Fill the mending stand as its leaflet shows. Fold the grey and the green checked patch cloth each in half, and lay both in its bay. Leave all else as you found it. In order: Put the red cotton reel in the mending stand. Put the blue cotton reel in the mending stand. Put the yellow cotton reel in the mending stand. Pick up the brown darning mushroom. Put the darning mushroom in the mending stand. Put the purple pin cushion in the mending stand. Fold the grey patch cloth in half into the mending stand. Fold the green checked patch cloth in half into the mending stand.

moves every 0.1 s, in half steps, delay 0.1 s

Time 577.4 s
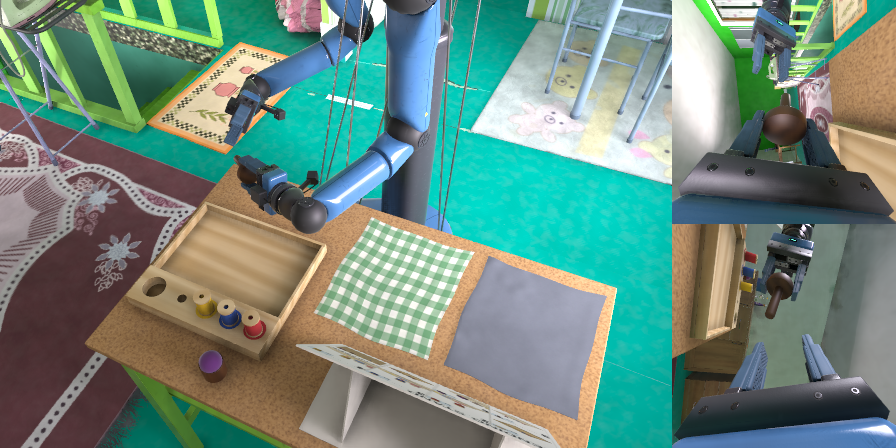C550 R428721511487490401546411503050e507702597 L437723478434522572497595468054e530710494

R500508500538502503500 L466504443469500482500
R500508500536500503500 L466504443469500482500
R500508502536500503500 L466506443467500481500
R500510502538502503500 L469504441467500481500
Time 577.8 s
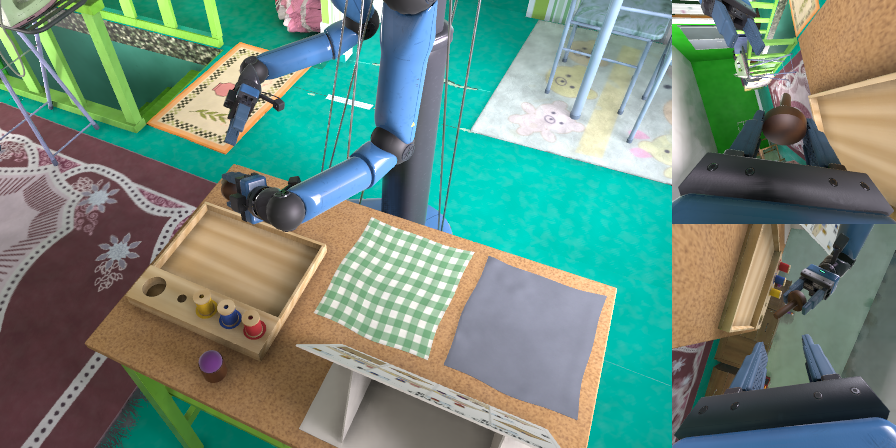C550 R428723511486518403548415477050e510700599 L430725465439548564509584446054e521709484

R500510502538502505500 L471504441469500482500
R499508504538500505500 L470504443469500482500
R499508506538500503500 L468502443467500481500
R499508504538502503500 L471502441467500481500
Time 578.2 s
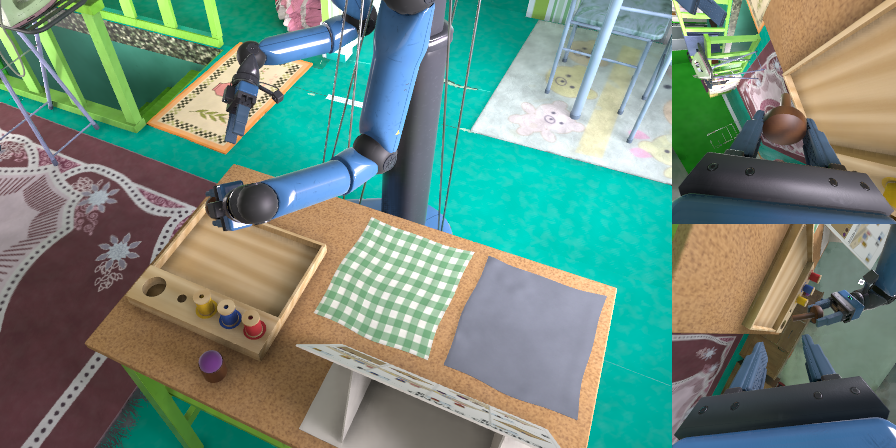C550 R428725512484544412550427454050e507701603 L423726453448569550520567428054e510707475

R499508504538502503500 L471502439467498481500
R499508506538500503500 L471502439469498482500
R498508508538500503500 L469502439469500482500
R498506508536502503500 L469502439467500481500
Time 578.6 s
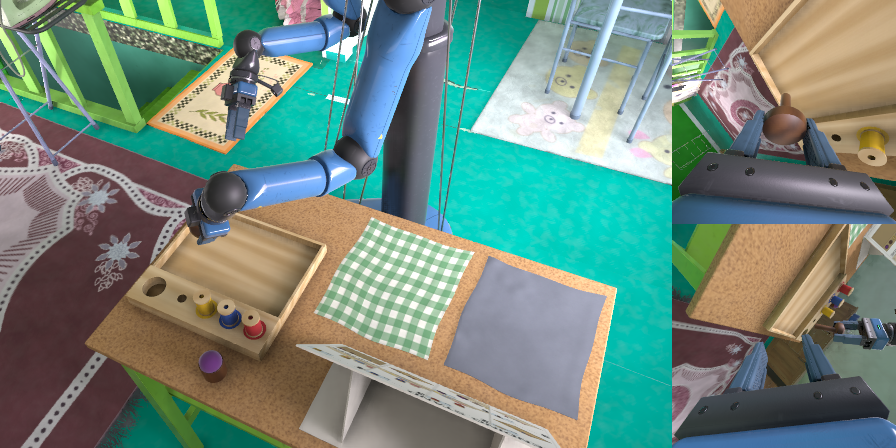C550 R428727514482569430552447433050e499703606 L415726437461587528529541414054e499702468

R498506508536502505500 L469500437467500481500
R498506508538502505500 L469498437467500481500
R498504508538502503500 L469498437469500482500
R500504508538500503500 L470500435469500482500
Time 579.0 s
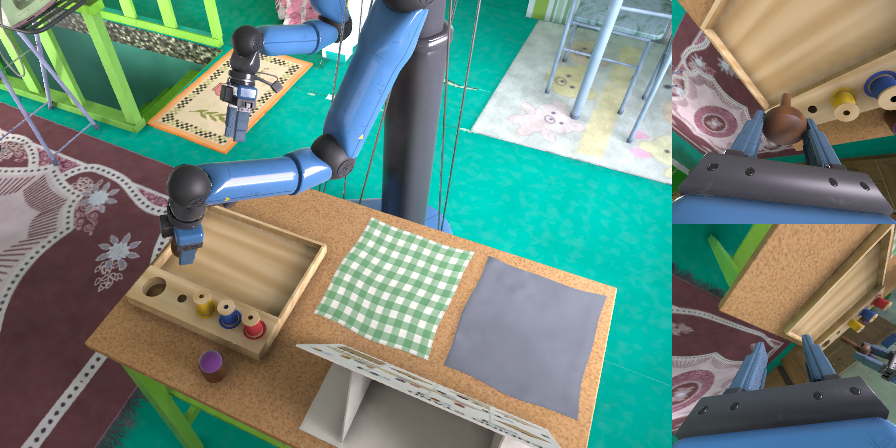C550 R428728515478584450552466421050e488706603 L410726425472596509533518407054e488696463

R500504508538500503500 L469506437469500484500
R498504508538502503500 L480522457478500490500
R498502508536502503500 L490534478489500496500
R501500506526500501500 L497526493
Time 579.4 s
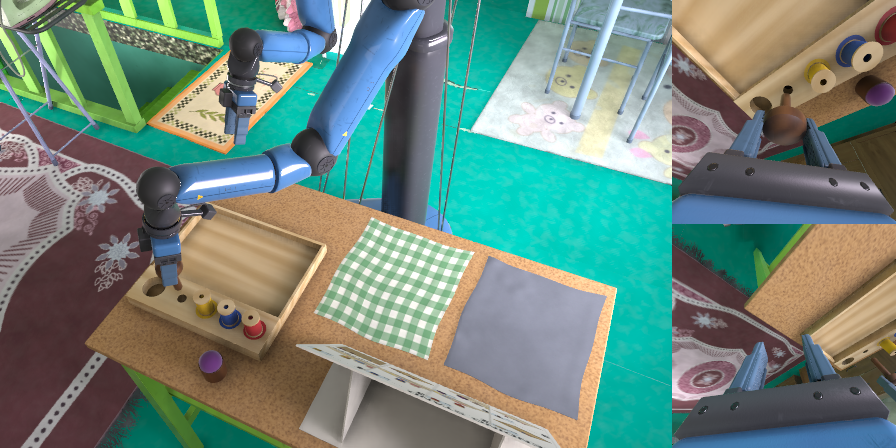C550 R427729517475594475552491415050e478709594 L405731415481598493533500406054e482691461

R501500504518500499500
R501500504512500500500
R502500502506500501500
R500500500502500500500
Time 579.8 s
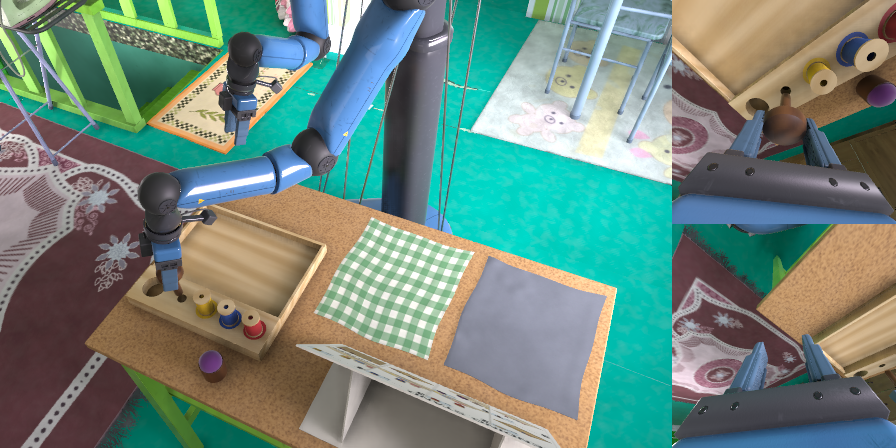C550 R428729518475595484552500414050e476710590 L405732415481598493533500406054e482692462

L500500500
hold
hold
L500512500
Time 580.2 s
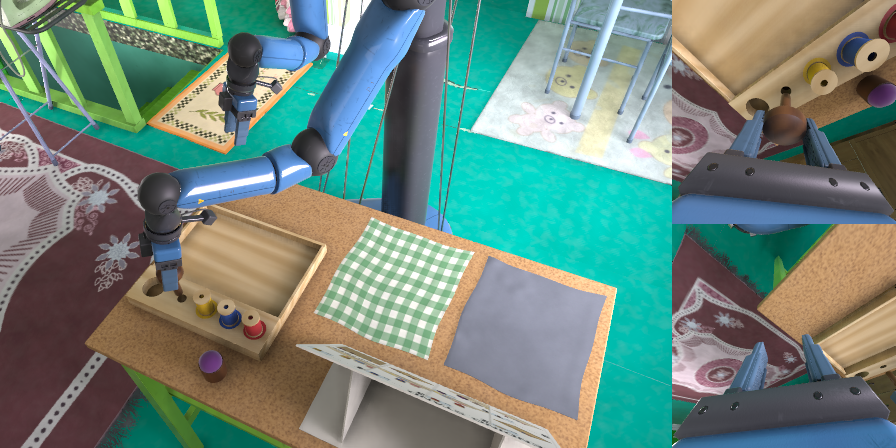C550 R427729518475596485552500414050e476710590 L405732415481598493533500406054e482691462

L500526500
L502528500
L502524500
L502526500
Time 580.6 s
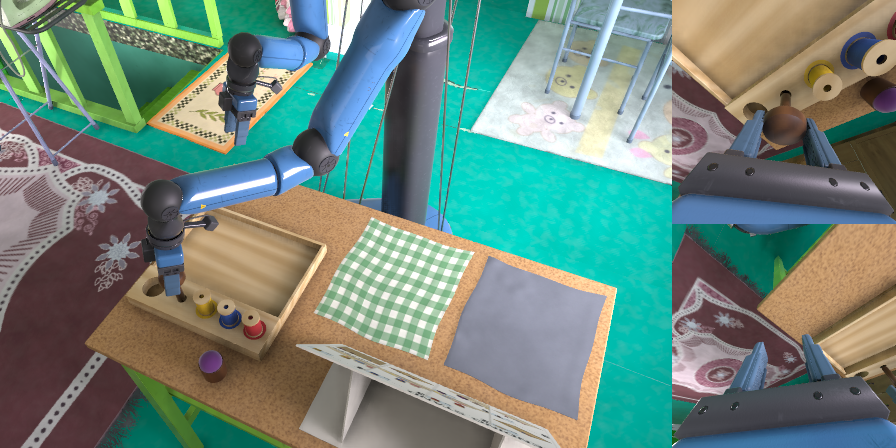C550 R427729518475596485552500414050e476710590 L405738415481598493533500406054e483692462

L500530500
L500528500
L500522502
L500512502
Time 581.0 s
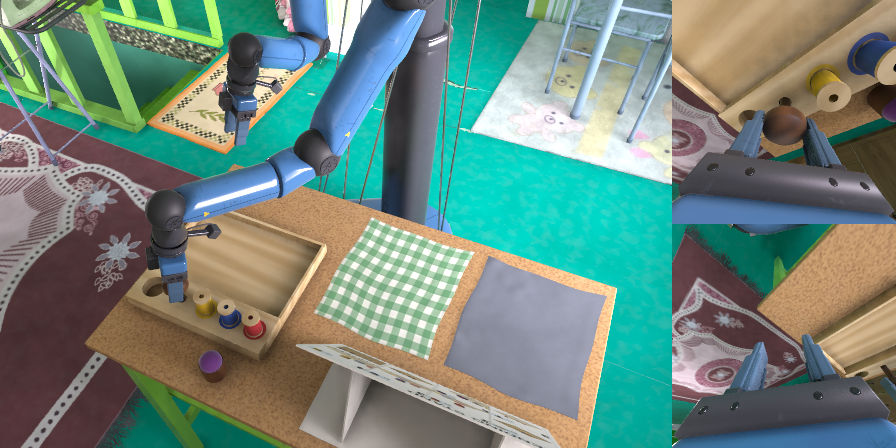C550 R427729518475595485552500414050e476710590 L405744415481598493533500406054e483693462

L500502500
hold
hold
L500500500500500500512
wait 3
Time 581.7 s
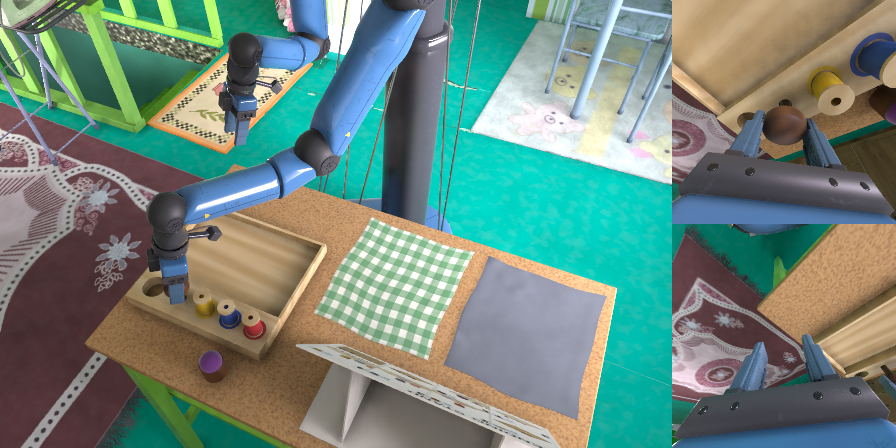C550 R427729518475595485552500414050e476710590 L405744415481598493533500406058e483693462

hold
hold
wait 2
L502476500
L502450498
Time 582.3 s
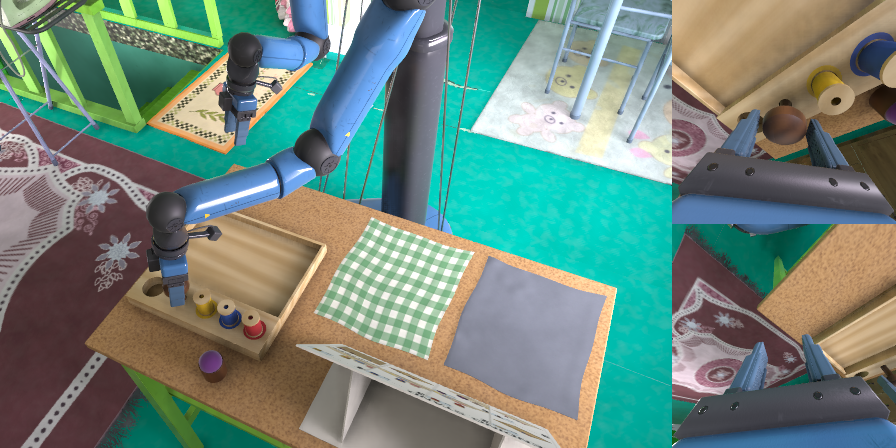C550 R427729518475596485552500414050e476710590 L405742415481598493533500406066e483693462

L506430489500502500500
L515426474500506498505
L528452448500510498500
L541486424500514500508
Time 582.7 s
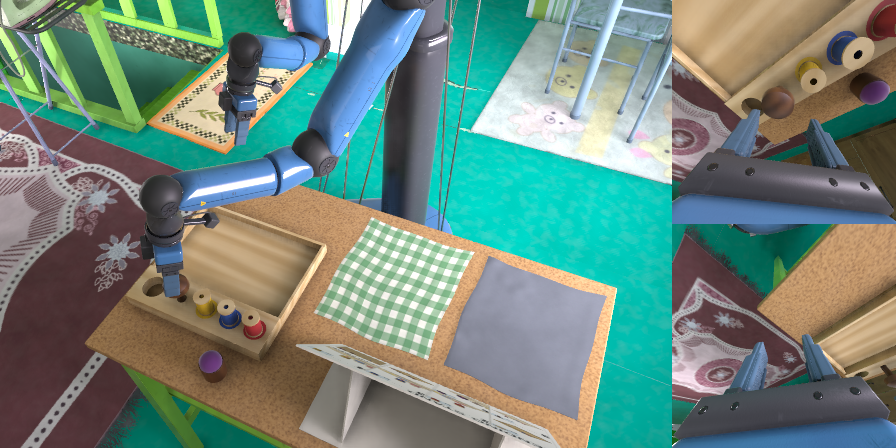C550 R427729518475595484552500414050e476710590 L408729409481598494529499404071e482690458

L547508415500516500500
L549516416500516500503
L549516416500516500500
L546518417500516500503
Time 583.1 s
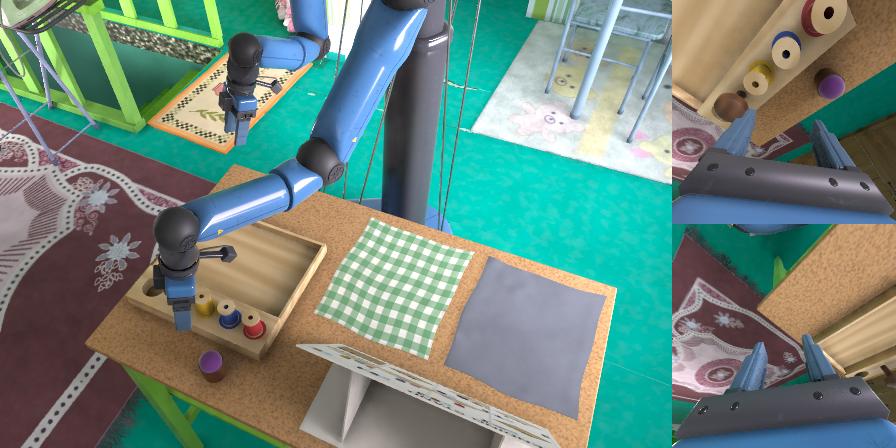C550 R428729517475595485552500414050e476710590 L419732390480598497517500401077e486687449

L543526423500514500500
L540536432500512500500
L524540458498508500500
L509540485
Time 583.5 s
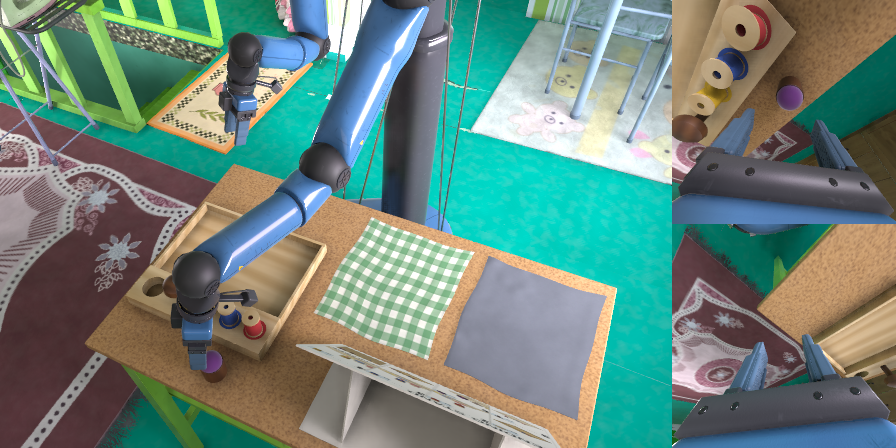C550 R428729517475595485552500414050e476710590 L427739376480598499508500400080e488683440

L502526500
hold
hold
hold
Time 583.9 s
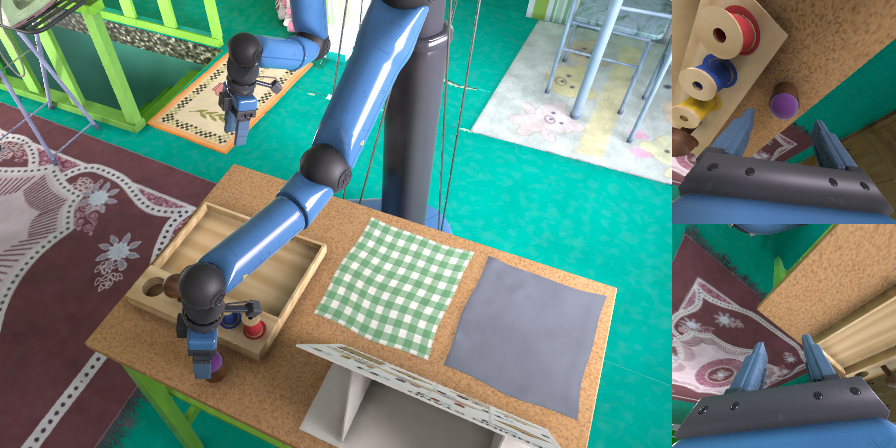C550 R427729518475595484552500414050e476710590 L427742376480598498508500400080e488683440

L500514500500500500497
L498530502502500500493
L497540504
L499542504
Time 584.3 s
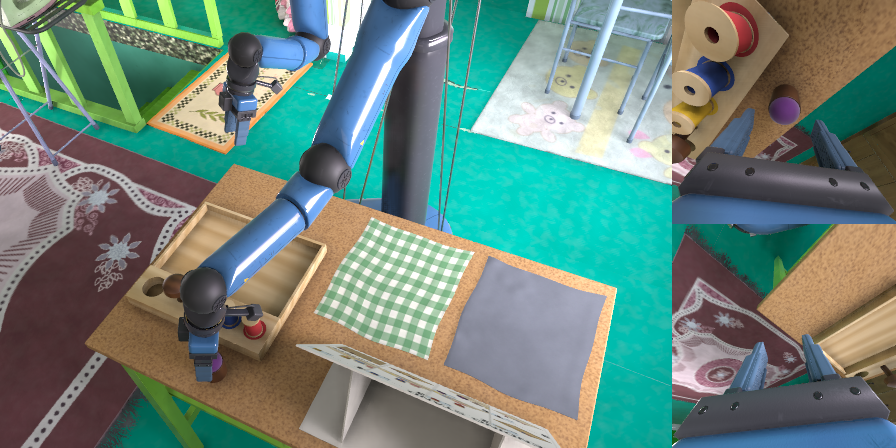C550 R428729518475595485552500414050e476710590 L427748377480598499508501400079e488682440

L500536502
L500524500
L500512500
hold
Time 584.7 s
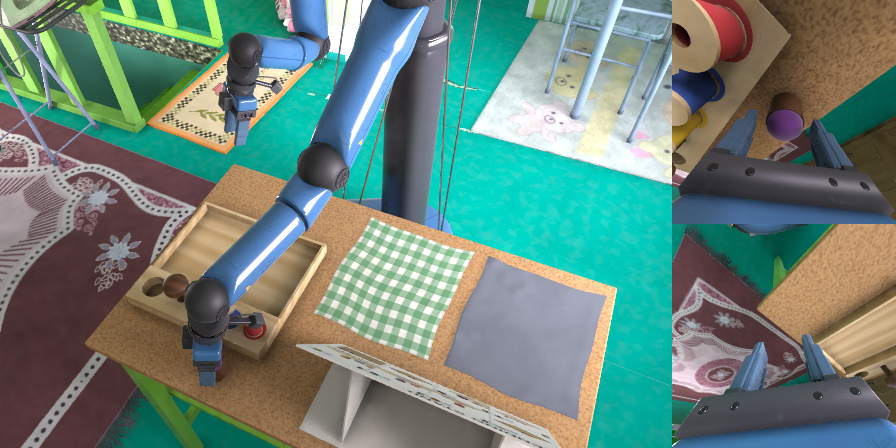C550 R427729518475595485552500414050e476710590 L427754377480598499508501400073e487682439

hold
L502498500500500500460
L502500500500500500460
L500500500500500500460
hold
L500498500500500500460
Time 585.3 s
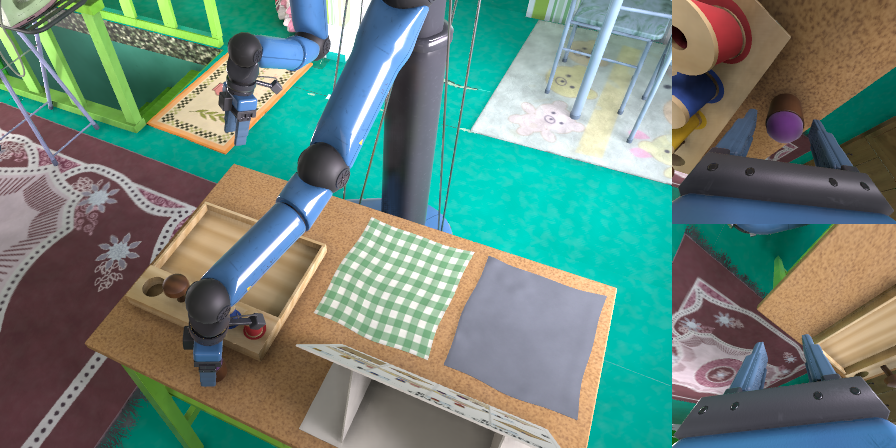C550 R428729518475595485552500414050e476710590 L427754377480598499508500400063e487682439

L500498502500500500460
L500500502500500500490
L500500500500500500490
L500498500500500500490
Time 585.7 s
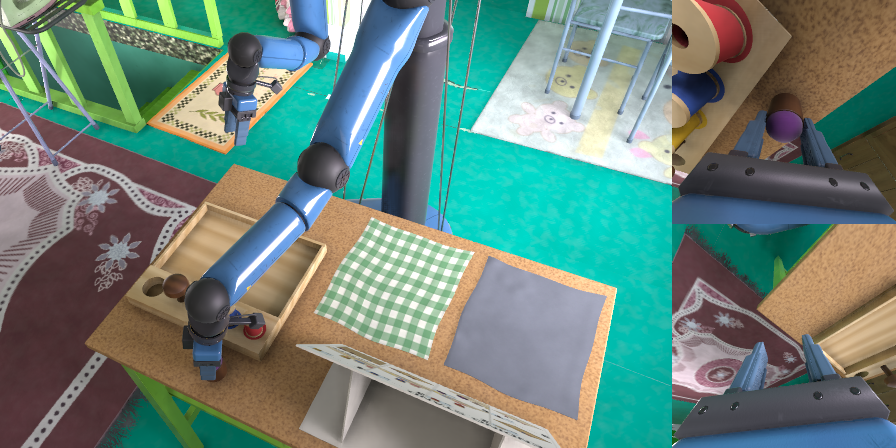C550 R428729518475595485552500414050e476710590 L427754377480598499508501400048e487682439

hold
L500500500
hold
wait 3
L498474500
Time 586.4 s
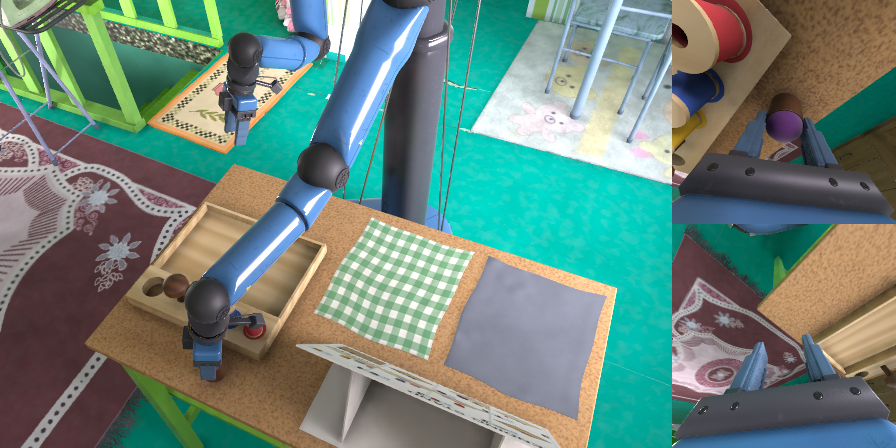C550 R427729518475595485552500414050e476710590 L427754377480598499508501400048e487682439

L491450502498500502500
L461444511490500508500
L433452522487500516500
L414462532484500517500
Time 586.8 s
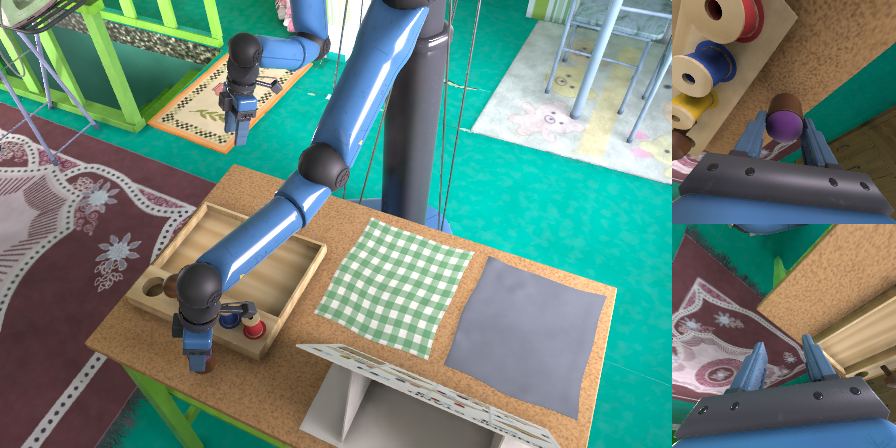C550 R428729518475595485552500414050e476710590 L419743379474596493508495400048e486684444

L412474544487500516500
L420478558492500511500
L428476568498500508500
L435476575
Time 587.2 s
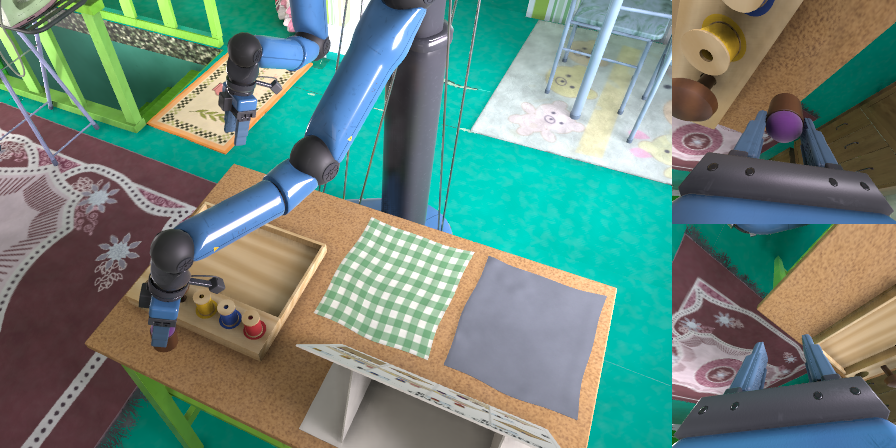C550 R427729518475596485552500414050e476710590 L401738391466593487509489401048e481686451

L442478580504502501500
L453480587507502495500
L462480590510500490500
L478484595512500482500
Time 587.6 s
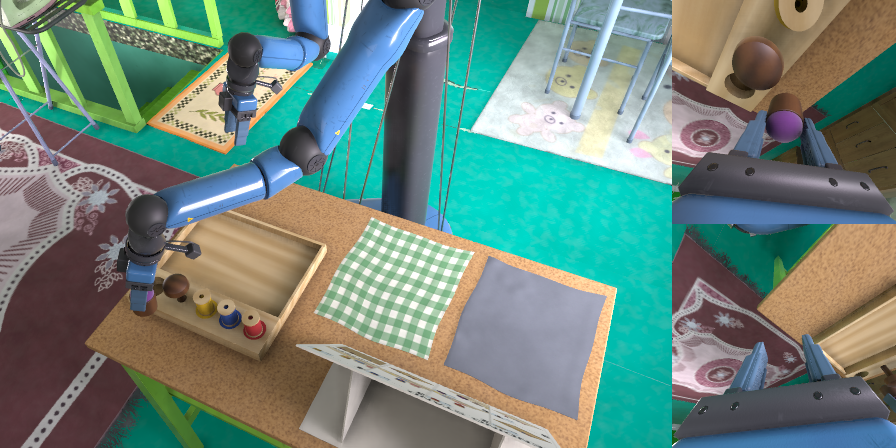C550 R427729518475595485552500414050e476710590 L390734410469595491508493401048e475685458

L490492592514500478500
L498514563511500484500
L501530529
L501524506
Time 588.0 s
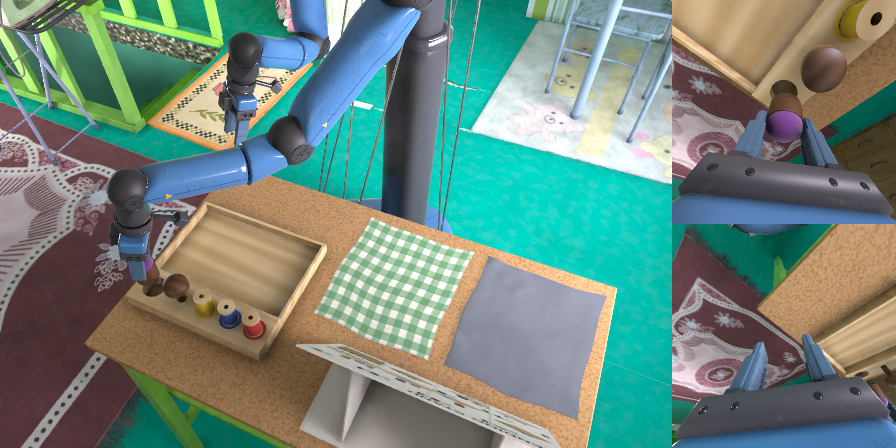C550 R427729518475595484552500414050e476710590 L388736424480598498508500400048e471683462

L502508500500500500500
hold
hold
hold
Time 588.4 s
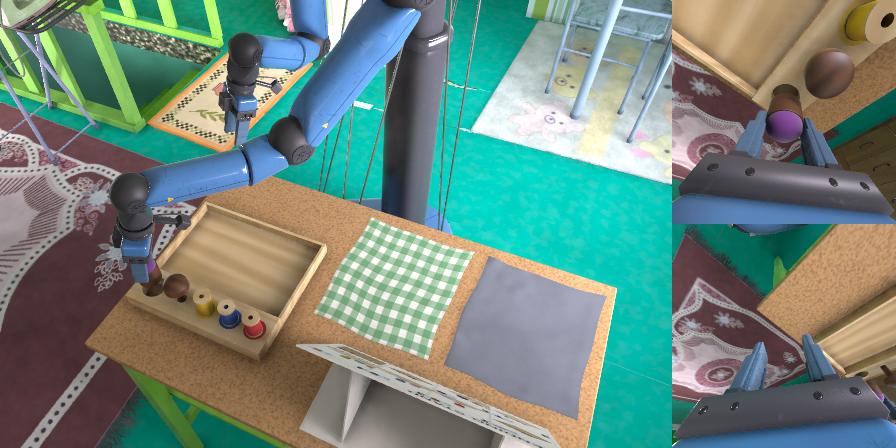C550 R428729518475595485552500414050e476710590 L389737424480598498508500400048e471684462

hold
L500518500
L500534500
L500532500
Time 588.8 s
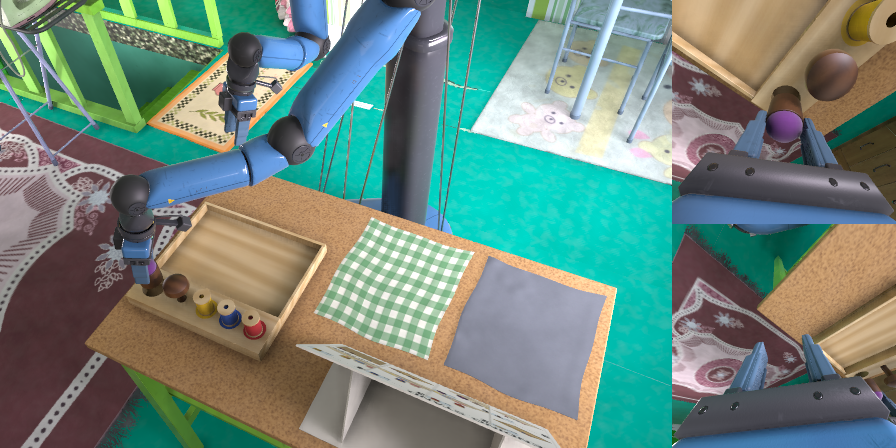C550 R428729518475595485552500414050e476710590 L389741424480598498508500400048e471684462

L498522500
L500520500
L500518500
L502526500
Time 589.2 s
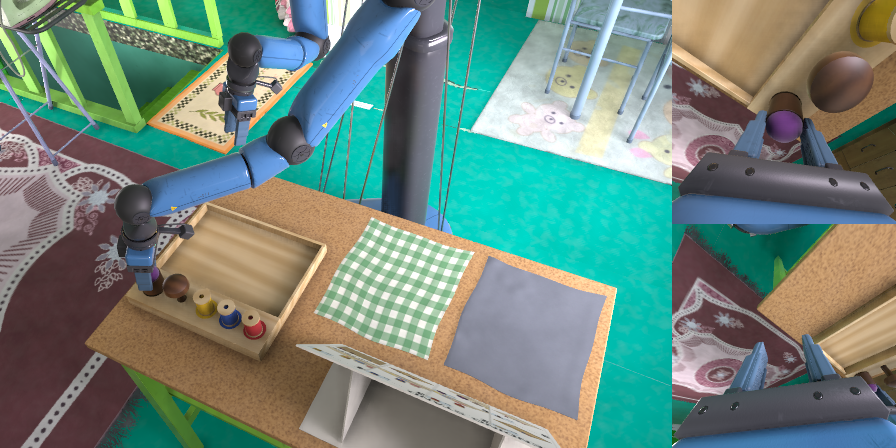C550 R427729518475595485552500414050e476710590 L388746424480598498508500400048e471683462

L500530500
L500526500
L500518500
hold
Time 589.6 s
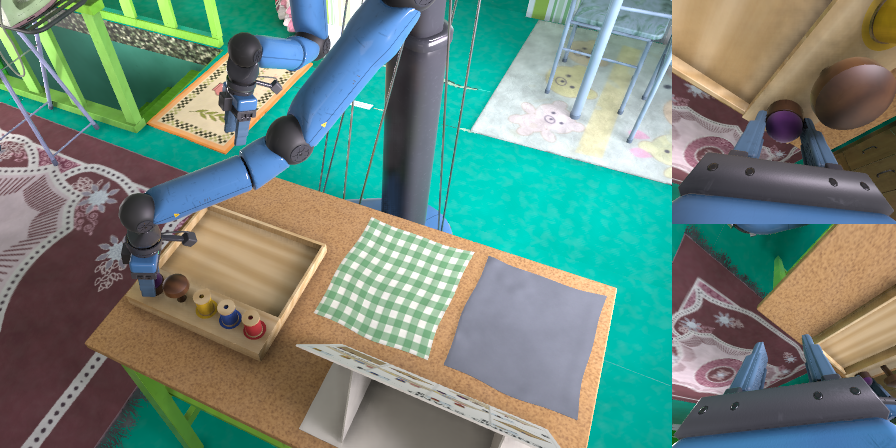C550 R427729518475596485552500414050e476710590 L388752424480598498508500400048e470683461

hold
hold
hold
L500500500500500500512
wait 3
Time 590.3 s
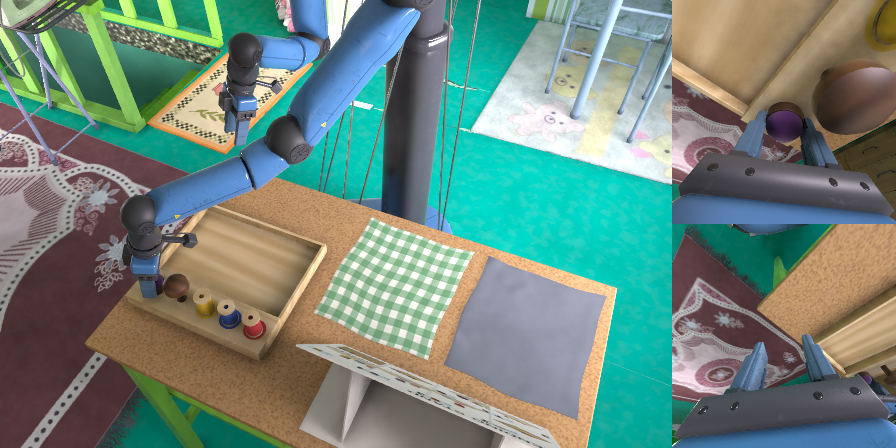C550 R427729518475596485552500414050e476710590 L388752424480598498508500400048e470683461

hold
hold
hold
hold
R499500494502496500500 L502472500
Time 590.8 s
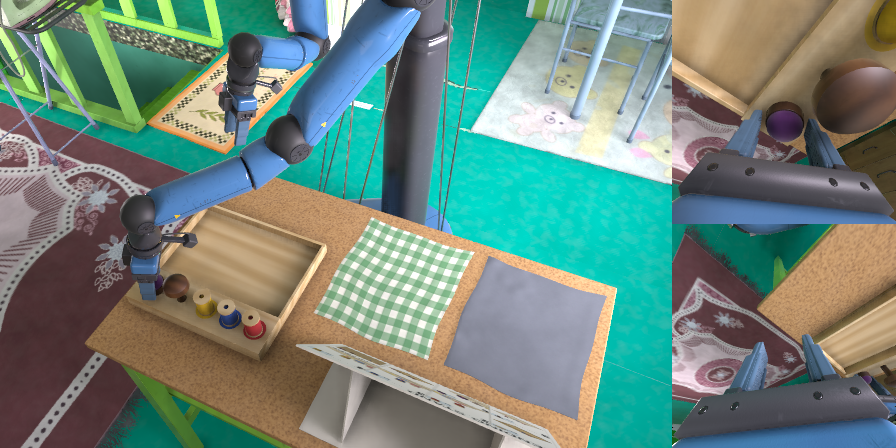C550 R427729518475595485552500414050e476710590 L388752424480598498508500400060e470683461

R499500485504490501500 L502444498
R497500471506482503500 L513426494495508503500
R496500458507474505500 L526420493488516508497
R494500448509468506500 L537442489484520511500
